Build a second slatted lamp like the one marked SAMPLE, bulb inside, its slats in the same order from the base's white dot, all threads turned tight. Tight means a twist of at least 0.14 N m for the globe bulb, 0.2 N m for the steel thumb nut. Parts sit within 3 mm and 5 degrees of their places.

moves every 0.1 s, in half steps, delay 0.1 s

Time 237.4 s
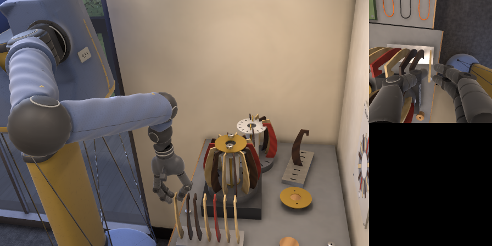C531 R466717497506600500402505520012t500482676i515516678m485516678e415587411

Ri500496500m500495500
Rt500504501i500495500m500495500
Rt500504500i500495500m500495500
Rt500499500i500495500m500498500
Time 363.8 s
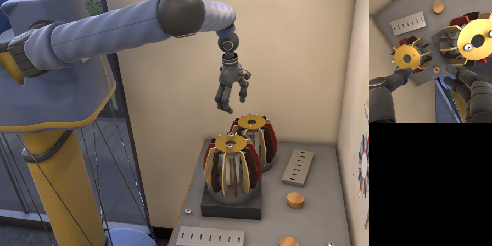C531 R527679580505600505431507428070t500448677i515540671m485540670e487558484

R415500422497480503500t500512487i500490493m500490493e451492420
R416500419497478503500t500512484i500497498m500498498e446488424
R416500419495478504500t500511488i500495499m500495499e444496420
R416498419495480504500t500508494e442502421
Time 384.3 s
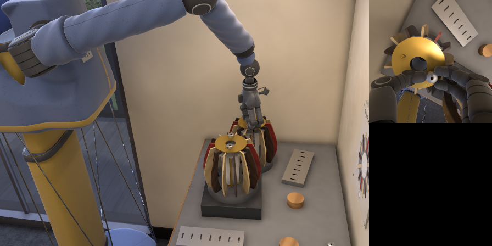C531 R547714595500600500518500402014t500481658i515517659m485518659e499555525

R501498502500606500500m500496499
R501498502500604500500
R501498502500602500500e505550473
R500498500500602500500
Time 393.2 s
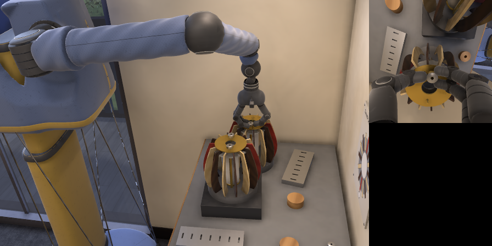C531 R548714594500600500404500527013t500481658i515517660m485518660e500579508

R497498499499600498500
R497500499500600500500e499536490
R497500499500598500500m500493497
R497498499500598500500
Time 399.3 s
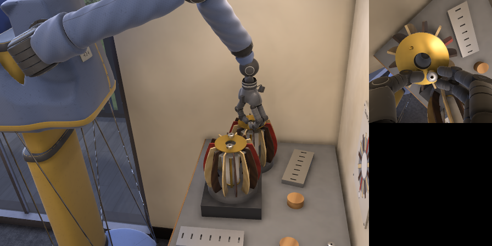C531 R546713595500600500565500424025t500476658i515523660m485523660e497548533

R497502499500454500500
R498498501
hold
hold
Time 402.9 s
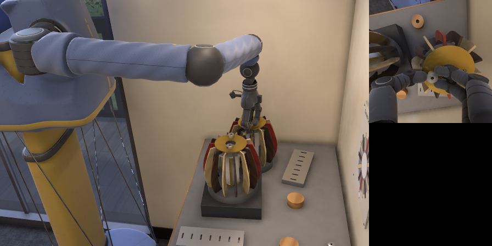C531 R546714594500600500555500584013t500482658i515517660m485518660e499601501

R497498503500598500500
R496500501500586500500e499522503
R498498501500550500500
R498498501
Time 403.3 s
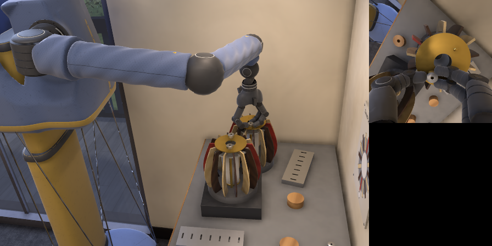C531 R546714594500600500596500528013t500482658i515517660m485518660e498607500

hold
hold
R499498503500500500500
hold
hold
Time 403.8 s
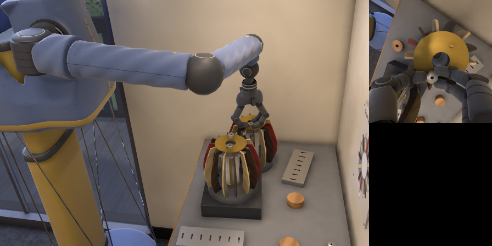C531 R546714594500600500598500520013t500482658i515517660m485518660e498607501

hold
R498498501500492500500t500503499e500492500
R497498499500480500500t500501500i500499500m500498500e503474501
R497496499500460500500t500499500i500501500m500501500
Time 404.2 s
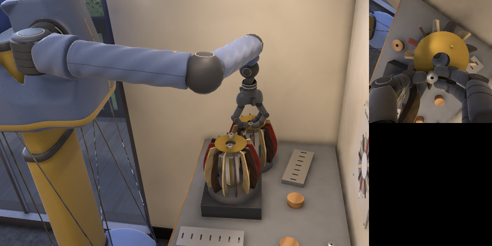C531 R546714594500600500597500524013t500481658i515517660m485518660e498606501

R499492498500440500500t500498500i500502500m500503500
R499492498500420500500t500497500i500503500m500504500
R498490501500408500500t500496500i500502499m500504500
R499492503500402500500i500501499e506464511
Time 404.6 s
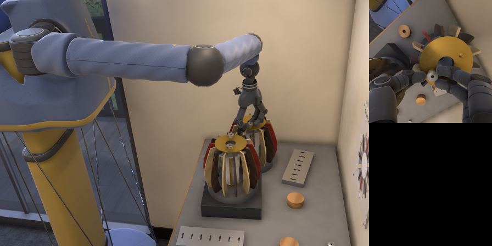C531 R546713593500600500575500566020t500479658i515522661m485521660e499600501

R501494502500402500500
R501496502500402500500
R501496504500402500500i500501500
R501498504500402500500e504468511
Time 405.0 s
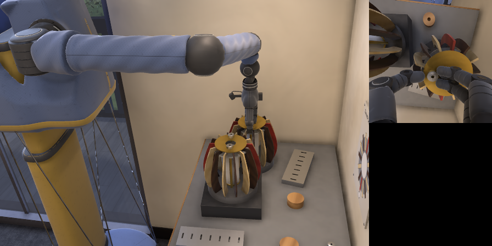C531 R546713593500600500511500599023t500476658i515522660m485523660e499593502

R501498504500402500500
R499496503500402500500
R499496503500402500500e502464518
R499498504500400500500t500499500
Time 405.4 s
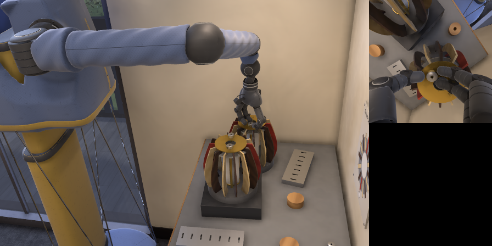C531 R547713593500600500441500581024t500476658i515523660m485523660e500586505

R499496504500398500500
R499494504500398500500
R499498504500398500500e502462525
R499498504500398500500
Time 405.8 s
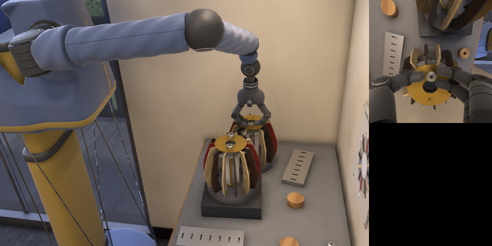C531 R547713594500600500402500518025t500475658i515523660m485523660e500577509

R498496507500398500500
R496498506500398500500e499462528
R497496503500398500500
R497496503500398500500
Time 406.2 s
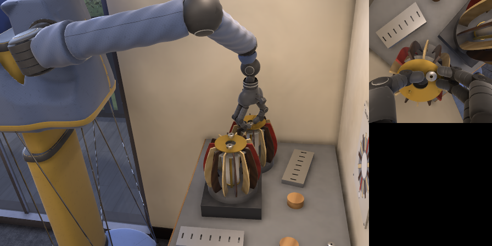C531 R547713594500600499417499445025t500475658i515523660m485523660e500568515

R497498503500396500500e497460533
R497496503500394500500
R495496504500394500500
R495498504500394500500
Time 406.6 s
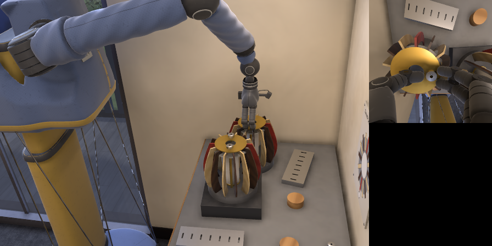C531 R547713595500600499480499402025t500475658i515523660m485523660e499558522

R496498501500392500500e494462544
R496500499500394500500
R496502501500394500500
R494506502500394500500
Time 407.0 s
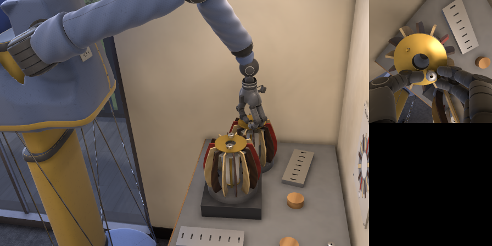C531 R546713594500600500557499418025t500475658i515523660m485523660e498549531

R496504501500414500500
R498500501500454500500
hold
hold
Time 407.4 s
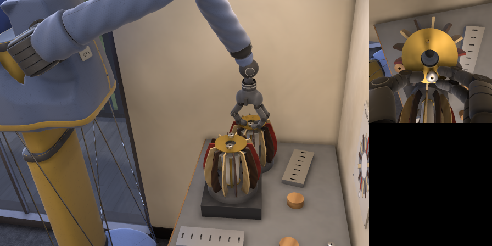C531 R546714594500600500590500456025t500475658i515523660m485522660e496543539

hold
R497498503500502500500t500505500i500495500m500495500
R497498503500506500500e505516490
R499498503500510500500i500495500m500495500e506518487
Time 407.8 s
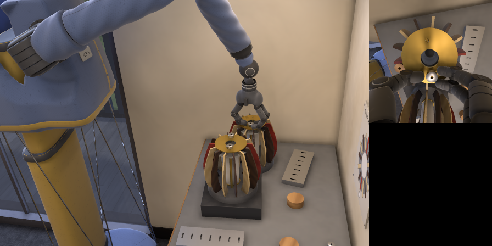C531 R546714594500600500589500454021t500477658i515521660m485520660e496544539

R499498503500516500500t500503500i500500501m500495500e507518489
R499498503500532500500t500498500i500499500m500499500
R499498503500554500500t500503498i500496498m500496498
R499498504500580500500t500509495i500491496m500493496
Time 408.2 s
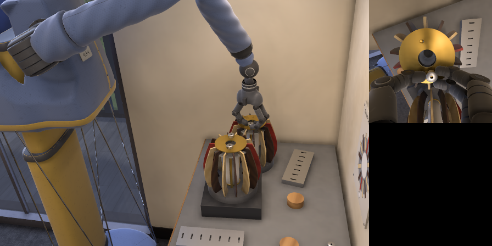C531 R546714594500600500579500438016t500479658i515519660m485517660e497546535

R499498504500598500500t500514492i500489494m500490494
R501498504500606500500t500512493
R501498502499608498500t500513494i500489495m500488495
R501496502499608498500e508546468
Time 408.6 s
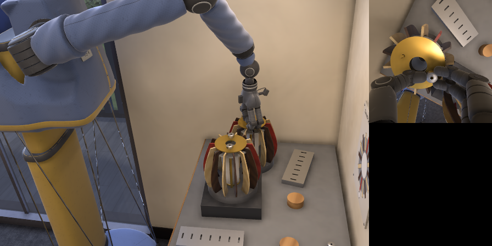C531 R547714595500600500517500401012t500482657i515516659m485516659e499555526

R501496502500604500500
R501498502500604500500t500513493m500489495
R502498499500604500500
R500498500500604500500e503548473
